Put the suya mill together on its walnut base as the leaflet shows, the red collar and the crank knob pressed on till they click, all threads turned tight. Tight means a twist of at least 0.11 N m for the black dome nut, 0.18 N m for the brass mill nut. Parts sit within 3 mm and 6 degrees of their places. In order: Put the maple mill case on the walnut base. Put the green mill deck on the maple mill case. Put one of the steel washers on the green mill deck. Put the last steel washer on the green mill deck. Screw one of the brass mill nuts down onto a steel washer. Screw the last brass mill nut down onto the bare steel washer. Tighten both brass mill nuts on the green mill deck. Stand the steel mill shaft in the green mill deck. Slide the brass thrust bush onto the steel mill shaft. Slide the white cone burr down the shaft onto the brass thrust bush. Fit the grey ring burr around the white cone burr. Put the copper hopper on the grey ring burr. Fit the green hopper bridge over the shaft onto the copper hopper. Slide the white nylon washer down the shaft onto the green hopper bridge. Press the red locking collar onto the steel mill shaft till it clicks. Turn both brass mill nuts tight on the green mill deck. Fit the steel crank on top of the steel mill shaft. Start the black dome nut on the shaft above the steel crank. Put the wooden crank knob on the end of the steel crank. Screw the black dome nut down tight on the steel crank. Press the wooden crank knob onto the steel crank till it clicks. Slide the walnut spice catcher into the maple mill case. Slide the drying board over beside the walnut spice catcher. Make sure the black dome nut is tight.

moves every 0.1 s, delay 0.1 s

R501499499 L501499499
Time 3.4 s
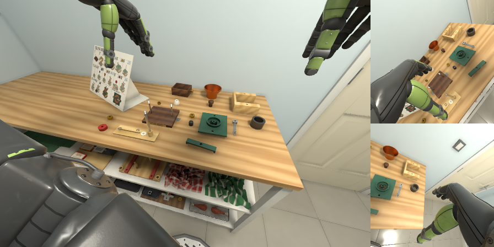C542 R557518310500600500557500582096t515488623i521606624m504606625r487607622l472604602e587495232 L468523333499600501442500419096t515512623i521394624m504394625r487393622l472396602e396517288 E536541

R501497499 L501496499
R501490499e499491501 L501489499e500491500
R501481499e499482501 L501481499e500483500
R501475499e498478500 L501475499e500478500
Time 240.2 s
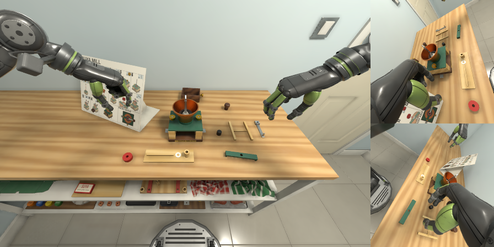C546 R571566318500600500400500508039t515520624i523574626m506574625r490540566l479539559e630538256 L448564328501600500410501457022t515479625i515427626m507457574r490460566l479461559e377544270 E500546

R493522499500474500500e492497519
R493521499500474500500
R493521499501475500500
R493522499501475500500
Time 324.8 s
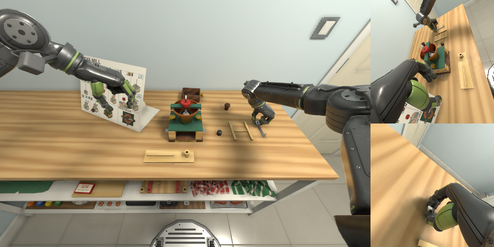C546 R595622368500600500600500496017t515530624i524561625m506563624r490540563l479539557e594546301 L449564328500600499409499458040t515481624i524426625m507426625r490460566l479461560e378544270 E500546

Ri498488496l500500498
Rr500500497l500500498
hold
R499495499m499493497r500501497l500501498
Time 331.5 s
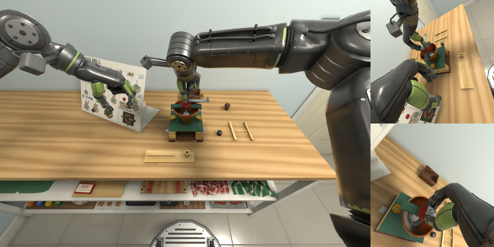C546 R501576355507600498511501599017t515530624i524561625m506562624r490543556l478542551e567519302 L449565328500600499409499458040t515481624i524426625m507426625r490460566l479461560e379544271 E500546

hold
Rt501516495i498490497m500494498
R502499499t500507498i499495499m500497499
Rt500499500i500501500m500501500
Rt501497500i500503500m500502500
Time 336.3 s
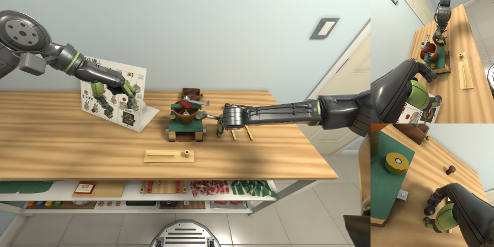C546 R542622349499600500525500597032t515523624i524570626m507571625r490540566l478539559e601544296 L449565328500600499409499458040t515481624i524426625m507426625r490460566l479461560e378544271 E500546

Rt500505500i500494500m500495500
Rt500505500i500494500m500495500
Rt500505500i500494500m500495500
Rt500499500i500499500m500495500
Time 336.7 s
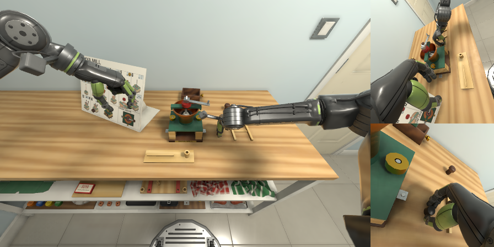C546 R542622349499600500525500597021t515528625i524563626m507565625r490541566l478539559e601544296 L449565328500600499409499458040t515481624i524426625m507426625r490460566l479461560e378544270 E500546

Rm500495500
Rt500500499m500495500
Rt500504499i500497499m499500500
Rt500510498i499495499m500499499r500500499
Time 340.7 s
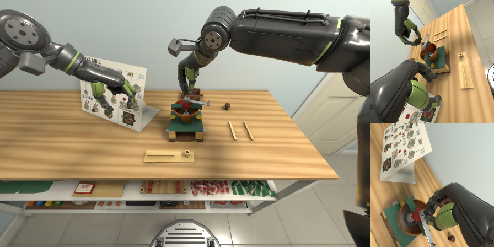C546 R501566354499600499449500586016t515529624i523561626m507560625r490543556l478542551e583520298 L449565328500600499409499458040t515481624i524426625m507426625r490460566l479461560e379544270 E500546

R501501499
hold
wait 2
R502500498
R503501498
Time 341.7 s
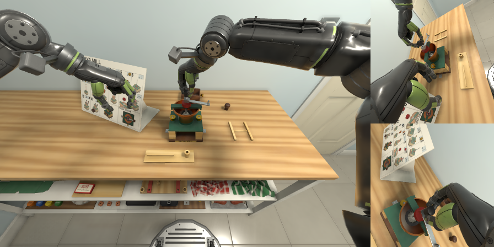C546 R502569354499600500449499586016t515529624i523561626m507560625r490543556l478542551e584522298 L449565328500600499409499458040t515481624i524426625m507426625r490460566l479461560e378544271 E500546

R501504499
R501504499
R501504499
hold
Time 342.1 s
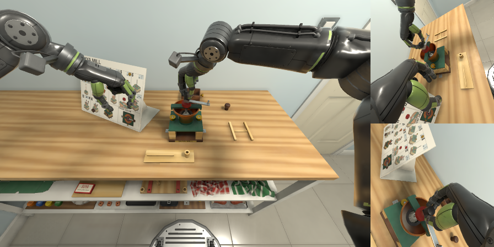C546 R501572355499600500449499586016t515529624i523561626m507560625r490543556l478542551e584523299 L449565328500600499409499458040t515481624i524426625m507426625r490460566l479461560e378544270 E500546

hold
R501499499t502512497i499491497m499495498
hold
hold
Rm500496498
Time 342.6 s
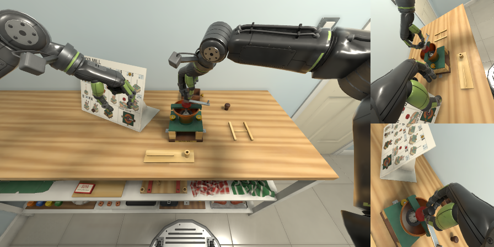C546 R501572355499600500449499586015t515529625i524560626m506559625r490543556l478542551e584523299 L449565328500600499409499458040t515481624i524426625m507426625r490460566l479461560e378544271 E500546

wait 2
Rt501506498i499496498m500498499
Rt499500500i500499500m499500500
Rt500498500i500502500m500502500
Rt500496500i500504500m500504500
Rt501492500i500512500m500512500r500499502l500499501
Ri500510500m500510500r500498504l501498505
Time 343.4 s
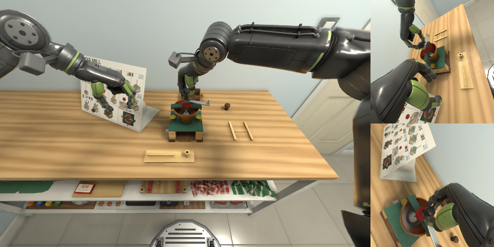C546 R501572355499600500449499586021t514526625i524562626m506561625r490543556l478542551e584523299 L449565328500600499409499458040t515481624i524426625m507426625r490460566l479461560e378544271 E500546

Rt500498500i500506500r500499503l500499504
Rt500501500i500501500r500499506l501498504
Rl501499504
Rr500499505l501499504
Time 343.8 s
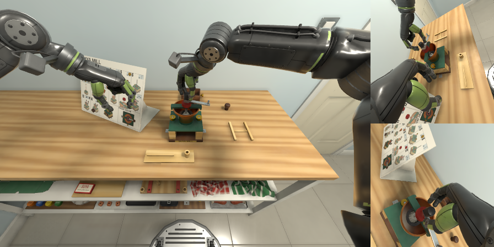C546 R501572355499600500449499586035t515521625i524572626m506571625r490541561l478540555e584523299 L449565328500600499409499458040t515481624i524426625m507426625r490460566l479461560e378544270 E500546

Rr500500502
Rr500500502
Rr500500501
R502490498t500493500i500507500m500507501
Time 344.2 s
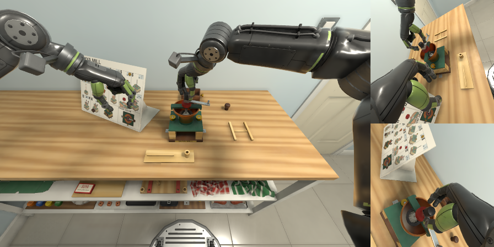C546 R501572355499600500449499586035t515522625i524572626m506571625r490540566l479539559e584523299 L449565328500600499409499458040t515481624i524426625m507426625r490460566l479461560e378544270 E500546

R502475498499501501500
R507473502498504503500m500505500
R516484509497508506500
R527501517496511509500
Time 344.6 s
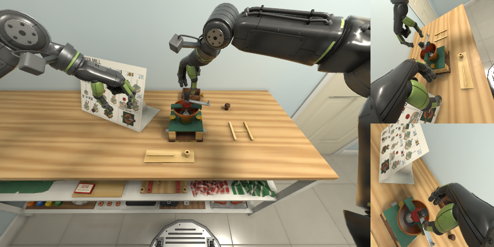C546 R503563355496600498453500588048t515515625i524579626m506578625r490540566l479539559e584521298 L449565328500600499409499458040t515481624i524426625m507426625r490460566l479461560e379544271 E500546

R536516523495512511500
R540523525496513511500e524521496
R541525525497513511500e523520495
R540525524497513511500e521522495
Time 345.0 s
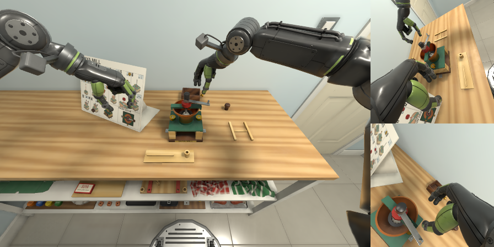C546 R518570366479598494471500596048t515515625i524579626m506578625r490540566l479539559e593528296 L449565328500600499409499458040t515481624i524426625m507426625r490460566l479461560e378544270 E500546

R540525524498513512500e519525496
R539525524499513512500e517524495
R540525524499513511500
R540526524499513511500
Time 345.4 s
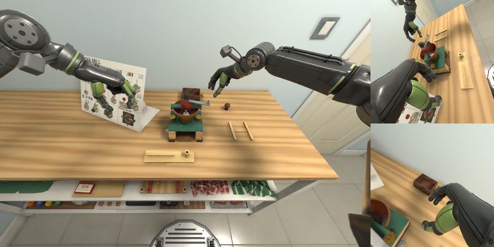C546 R534582377461592496490500600048t515515625i524579626m506578625r490540566l479539559e602538294 L449565328500600499409499458040t515481624i524426625m507426625r490460566l479461560e378544270 E500546

R540525524500514511500
R539525524501514512500
R539524523502513512500
R534522520502512510500
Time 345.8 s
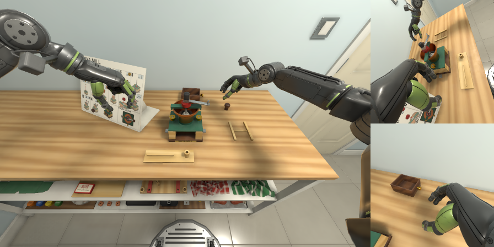C546 R551593389446584506511500599048t515515625i524579626m506578625r490540566l479539559e607548292 L449565328500600499409499458040t515481624i524426625m507426625r490460566l479461560e378544270 E500546

R524516514502511509500e502512499
R516514509502508507500
R513518507501504503500
R509521505
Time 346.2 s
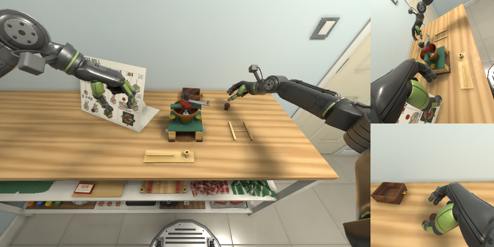C546 R561601396437576515524500597048t515515625i524579626m506578625r490540566l479539559e608556291 L449565328500600499409499458040t515481624i524426625m507426625r490460566l479461560e378544270 E500546

R504519503
R501513500
hold
hold
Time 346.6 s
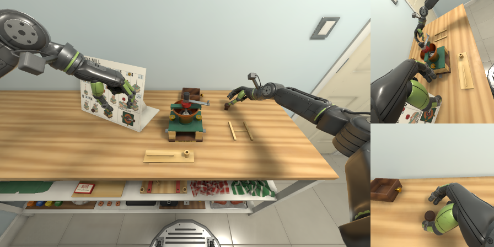C546 R563609397437576515524500597048t515515625i524579626m506578625r490540566l479539559e606561292 L449565328500600499409499458040t515481624i524426625m507426625r490460566l479461560e378544270 E500546

hold
R500499499
R500505499
R498515500
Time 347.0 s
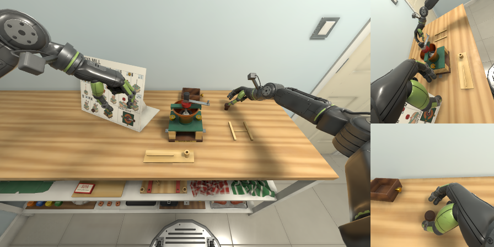C546 R563609397437576516525500597048t515515625i524579626m506578625r490540566l479539559e606561292 L449565328500600499409499458040t515481624i524426625m507426625r490460566l479461560e378544270 E500546

R498520500t500505500i500498500m500499500
R499518499t501511498i499495499m500496499r500500499l500501499
R500511498t500505500i499498500m500499500r501500500l500500501
R500504498t500509498i499495499m500495499r500500498l500500499
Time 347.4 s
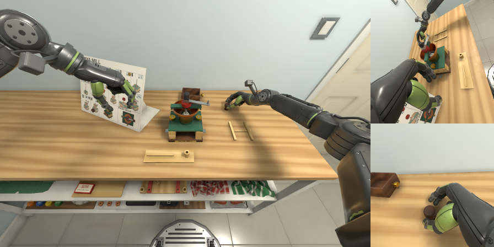C546 R562617397437576515524500597038t515522624i524575625m506576625r490540566l479539559e605565293 L449565328500600499409499458040t515481624i524426625m507426625r490460566l479461560e378544270 E500546

Rt499500500i500499500m500499500r500500501l500500501
Rt500507498i500495499m500495499r500500499l500500499
Rt500501501i501497501m500496501r500500501l500500501
Ri501497501
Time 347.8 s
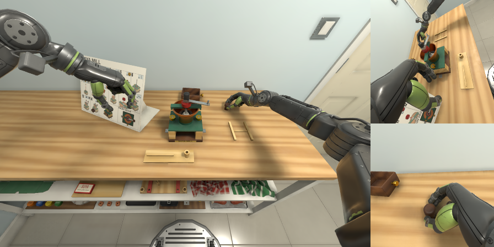C546 R562618397437576516524500597030t515527623i523572625m506572624r490540565l478539559e604566293 L449565328500600499409499458040t515481624i524426625m507426625r490460566l479461560e378544270 E500546

Rt500495501i500502500m500496500
Rm500495500
Rm500495500
Rm500496500
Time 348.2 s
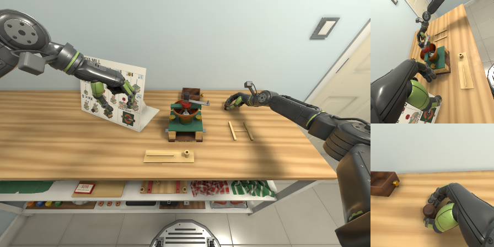C546 R562618397437576516525500597032t515523624i524573625m506567625r490540566l478539560e604566293 L449565328500600499409499458040t515481624i524426625m507426625r490460566l479461560e378544270 E500546

Rm500495500
Ri500501500m500495500
Rm500495500
Rm500495500
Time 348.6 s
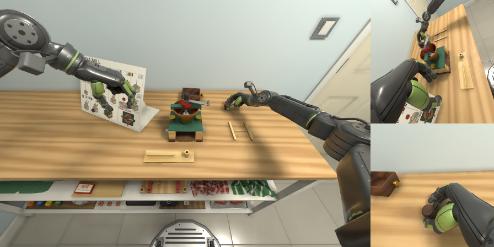C546 R562618397437576516524500597031t515522624i524574625m506561626r490540566l478539560e604566293 L449565328500600499409499458040t515481624i524426625m507426625r490460566l479461560e378544270 E500546

Rm500495500
Ri500501500m500495499
Rt500505500i500499500m500498499
Rt501510499i500496500m500497498r500500497l501501498
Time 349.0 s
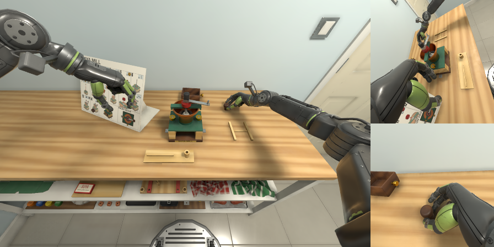C546 R562618397437576516524500597030t515521624i524575625m506557626r490540566l478539560e604566293 L449565328500600499409499458040t515481624i524426625m507426625r490460566l479461560e378544270 E500546

Rt501512498i500495500
Rt500511498i500495500m500493497r500500497l501500497
Rr500500497l500500498
Rt500505499i500496499m500495499r500500497l500500498
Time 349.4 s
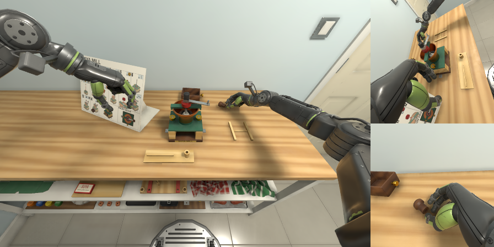C546 R562618397437576516524500597012t516533623i524569625m506552623r490540563l479540557e604566293 L449565328500600499409499458040t515481624i524426625m507426625r490460566l479461560e378544270 E500546

Rt499498502i500496500m500499502r500500504l500499503
Rt499498502l500499504
Rt499499502i500498501
Rt500504500i500496500
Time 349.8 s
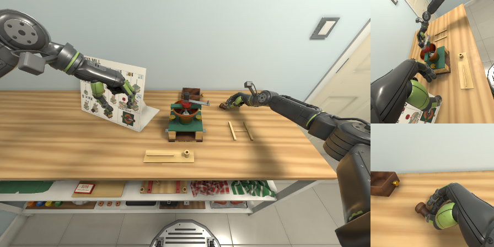C546 R562618397437576516525500597010t515533624i524565625m506551625r490540566l479539559e604566293 L449565328500600499409499458040t515481624i524426625m507426625r490460566l479461560e378544270 E500546

Rt500505500i500496500
Rt500505500i500495500
Rt500504500i500496500
R500495499t500491500i500504500m500515500
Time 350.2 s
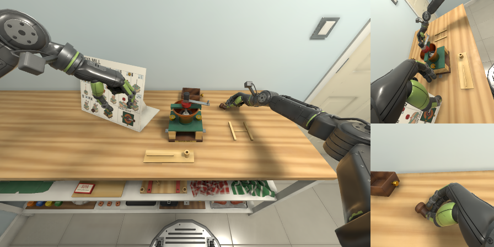C546 R562618397437576516525500597002t515538624i524560625m506551625r490540566l479539560e604566293 L449565328500600499409499458040t515481624i524426625m507426625r490460566l479461560e378544270 E500546

R500486499500501498500t500478500i500518500m500525500
R499478498499503495500t500478500i500519500m500524500
R497479498498506491500i500512500
R497485498498508487500
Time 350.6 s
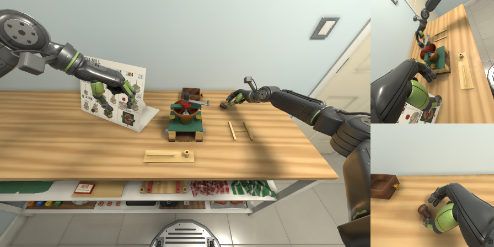C546 R562612397442580517528500596042t515519625i524576625m506575625r490540566l479539560e605562293 L449565328500600499409499458040t515481624i524426625m507426625r490460566l479461560e378544270 E500546

R495489499497509486500
R494492501497510486500
R493495501496510485500e478480514
R492498501495510485500
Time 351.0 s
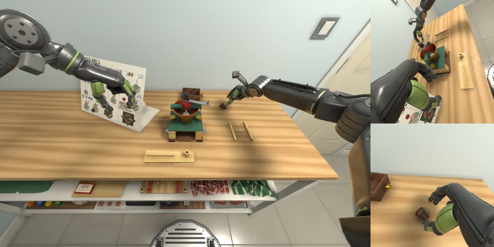C546 R561609398463591520540497591048t515515624i524578625m506578625r490540566l479539560e602550296 L449565328500600499409499458040t515481624i524426625m507426625r490460566l479461560e378544270 E500546

R491500502495510486500
R490502503495509486500
R490501504495509486500
R490502503494509487500
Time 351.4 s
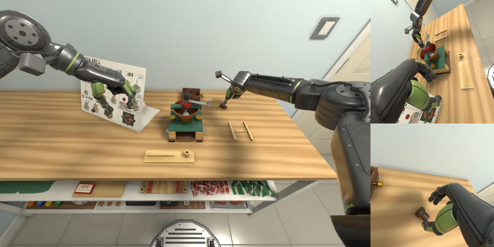C546 R558610399487598516552493585048t515515624i524578625m506578625r490540566l479539560e589546303 L449565328500600499409499458040t515481624i524426625m507426625r490460566l479461560e378544270 E500546

R490503502494509488500
R491502502495508489500
R493501502496506491500
R495501501496505493500
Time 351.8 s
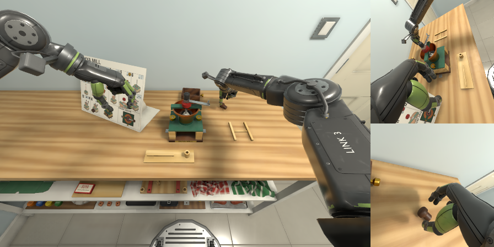C546 R554611400506599508561490578048t515515624i524578625m506578625r490540566l479539560e573547308 L449565327500600499409499458040t515481624i524426625m507426625r490460566l479461560e378544270 E500546

R496501501496504494500
R497501500497503496500
hold
hold
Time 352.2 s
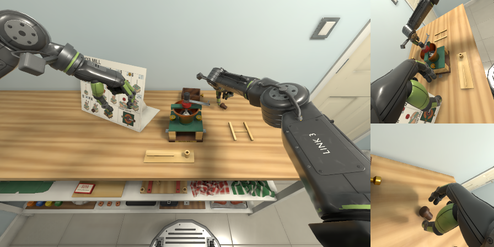C546 R553612401513599503565489575048t515515624i524578625m506578625r490540566l479539560e561551310 L449565327500600499409499458040t515481624i524426625m507426625r490460566l479461560e378544270 E500546

hold
hold
R503505500500503499500t500501500i500499500m500499500
R506512501500505499500
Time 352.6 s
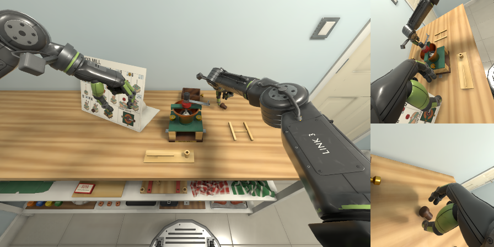C546 R553612401514599503565489575048t515515624i524578625m506578625r490540566l479539560e561551310 L449565327500600499409499458040t515481624i524426625m507426625r490460566l479461560e378544270 E500546

R505516501
R505514500501501500500
R504511499
R503508498
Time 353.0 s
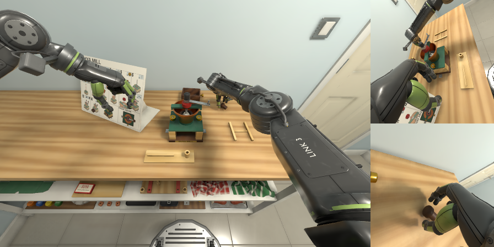C546 R555619402514599502568488572046t515516624i524577625m506577625r490540566l479539560e557557310 L449565327500600499409499458040t515481624i524426625m507426625r490460566l479461560e378544270 E500546

R501503498
R501500498
hold
hold
hold
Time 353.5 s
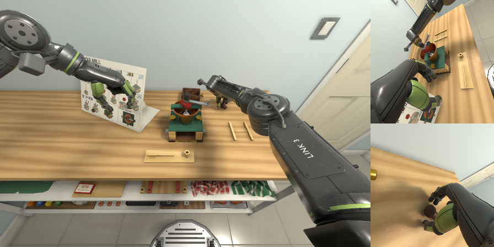C546 R555621402514599502568488572046t515516624i524577625m506577625r490540566l479539560e556559311 L449565327500600499409499458040t515481624i524426625m507426625r490460566l479461560e378544270 E500546

hold
hold
R502499497
hold
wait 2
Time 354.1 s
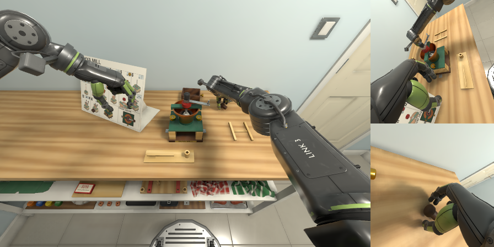C546 R555621402514599502568488572046t515516624i524577625m506577625r490540566l479539560e557559311 L449565327500600499409499458040t515481624i524426625m507426625r490460566l479461560e378544270 E500546

R500498498t500503500i500499500m500499500
Rt501508499i500496499m500496499r500500498l500501498
R500499499t500505500i500495500m500495500r499500500l500501500
Rt500504500i500495500m500496500
Rt499503500i500496500m500496500r500500501l500500501
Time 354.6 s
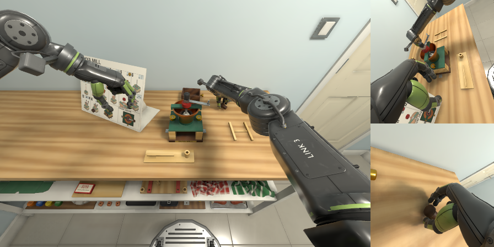C546 R555621402514599502568488572036t515522624i524573625m506573625r490540565l478540559e556559311 L449565327500600499409499458040t515481624i524426625m507426625r490460566l479461560e378544270 E500546

Rt500503500i500495500m500496500
Rt500503500i500496500m500496500
Rt500503500i500496500m500496500
Rt500499500i500498500m500499500
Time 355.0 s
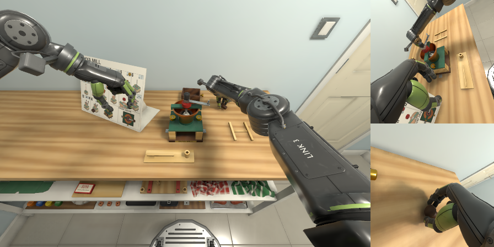C546 R555621402514599502568488572029t515525624i524568625m506569625r490540566l478540560e556559311 L449565327500600499409499458040t515481624i524426625m507426625r490460566l479461560e378544270 E500546

Rt500506498i500497499m500498499r500500499l501500499
Rt501514496i499495498m500495498r500500497l501500497
Rt502519495i499492498m500493497
Rt502517496r500500497l501500497
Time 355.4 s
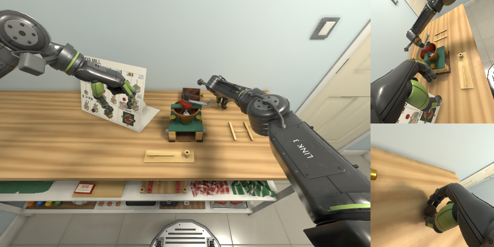C546 R555621402514599502568488572026t515527624i524567625m506568625r490540564l479540558e556559310 L449565327500600499409499458040t515481624i524426625m507426625r490460566l479461560e378544270 E500546

Rm500492497r500500497
Ri498491498r500500497l500500498
Rr500500497l500500498
R501496497r500500497l500500498
R500483496
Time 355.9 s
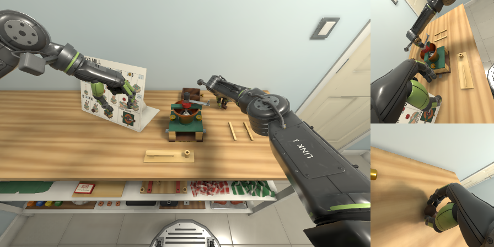C546 R555621402514599502568488572025t515527624i524567625m506568625r490540560l479540555e556559311 L449565327500600499409499458040t515481624i524426625m507426625r490460566l479461560e378544270 E500546

R499469494500500501500r500501498l500501498
R497468490502497503500e525468497
R495475485505493506500
R496481482507490509500r500501499l500501499
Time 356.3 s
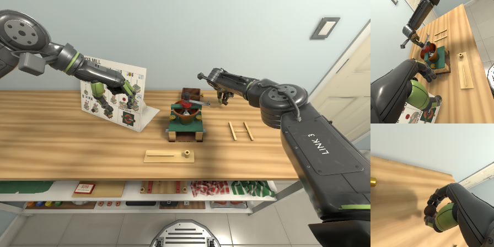C546 R554611400513599504567488574025t515527624i523567625m506568625r490540558l479541552e563549310 L449565327500600499409499458040t515481624i524426625m507426625r490460566l479461560e378544270 E500546

R495482482509487512500
R493481480509485514500
R490480478508485514500r499501499
R490479477507486514500
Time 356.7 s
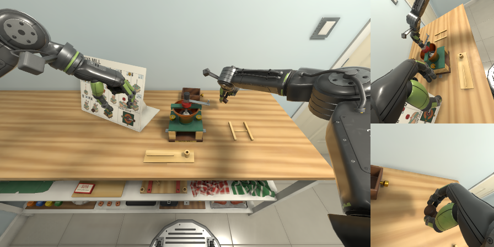C546 R550602393494598518554488583025t515527624i523567625m506568625r490541557l478541551e585538303 L449564327500600499409499458040t515481624i524426625m507426625r490460566l479461560e378544270 E500546

R490478478507486515500
R490478478506485515500e533498478
R490479478505485515500
R491479479505486515500
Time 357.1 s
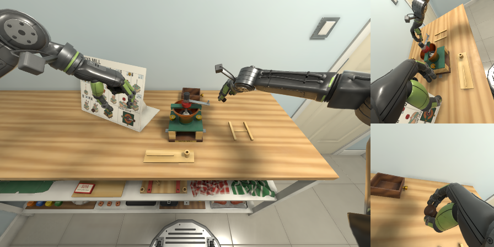C546 R544593384469592524538489592025t515527624i523567625m506568625r490542556l478542551e602536294 L449565328500600499409499458040t515481624i524426625m507426625r490460566l479461560e378544270 E500546

R491480479504486515500
R491480479503486515500
R490479479502486516500
R490480480501485516500
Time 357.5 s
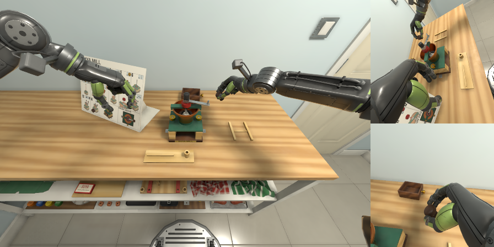C546 R539584375444581520520489597025t515527624i523567625m506568625r490542556l478542551e613539284 L449565328500600499409499458040t515481624i524426625m507426625r490460566l479461560e378544270 E500546

R490480480501486516500
R490480481501486516500
R489479481500486516500
R489479481498486516500
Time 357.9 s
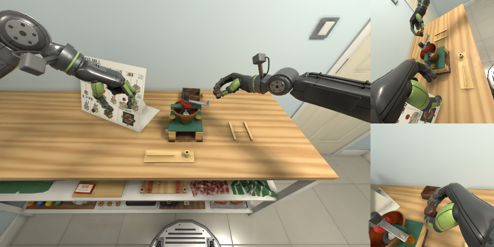C546 R534575366424564507501490600025t515527624i523567625m506568625r490542556l478542551e619543279 L449565328500600499409499458040t515481624i524426625m507426625r490460566l479461560e378544271 E500546

R489480480498485516500
R488480480498485516500
R488481481497486515500
R490484484496487514500
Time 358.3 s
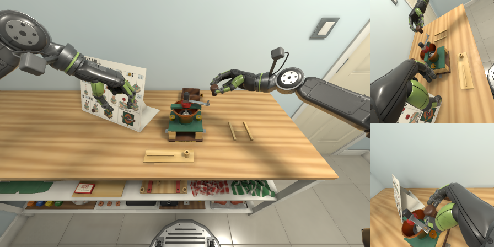C546 R529565357411544487482491598025t515527624i523567625m506568625r490542556l478542551e620555278 L449565328500600499409499458040t515481624i524426625m507426625r490460566l479461560e378544271 E500546

R492490488496488513500
R495502492496489512500e491526508
R497513496496491509500e490531506
R499517498498495505500e491527504
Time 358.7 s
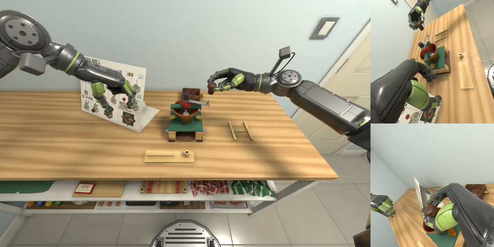C546 R525561351408525469466491594025t515527624i523567625m506568625r490542556l478542551e618564280 L449565328500600499409499458040t515481624i524426625m507426625r490460566l479461560e378544271 E500546

R500516499e495519500
R500510498500500500500e498510499
hold
hold
